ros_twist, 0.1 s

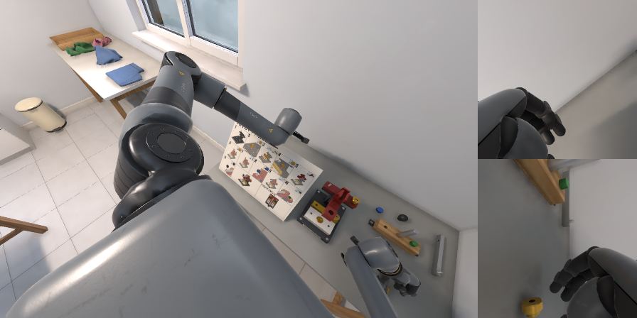R 466 -321 830, -35 -51 -79, 82 -57 0, 42, tips 16 18 124, 26 76 125, 6 76 125, -13 40 67. L 576 321 976, -7 18 -98, -94 -34 1, 35, tips 16 -21 124, 26 -72 125, 6 -73 125, -13 -40 67. Base. Head 50 55. Camera 96 55 1534, 37 44 -82, 77 -64 0

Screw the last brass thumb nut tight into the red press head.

right_twist: {linear: {x: 0.010, y: 0.005, z: 0.002}, angular: {x: -0.17, y: 0.15, z: -0.62}}
right_gripper: {position: 0.042}
right_thumb: {thumb_x: 0.000, thumb_y: 0.000, thumb_z: 0.000}
right_index: {index_x: 0.000, index_y: 0.000, index_z: 0.000}
right_middle: {middle_x: 0.000, middle_y: 0.000, middle_z: 0.000}
right_ring: {ring_x: 0.000, ring_y: 0.000, ring_z: 0.000}
left_twist: {linear: {x: 0.000, y: 0.000, z: 0.000}, angular: {x: 0.00, y: 0.00, z: 0.00}}
left_gripper: {position: 0.034}
left_thumb: {thumb_x: 0.000, thumb_y: 0.000, thumb_z: 0.000}
left_index: {index_x: 0.000, index_y: 0.000, index_z: 0.000}
left_middle: {middle_x: 0.000, middle_y: 0.000, middle_z: 0.000}
left_ring: {ring_x: 0.000, ring_y: 0.000, ring_z: 0.000}
cmd_vel: {linear: {x: 0.000, y: 0.000}, angular: {z: 0.00}}
head: {pan: 0.00, tilt: 0.00}
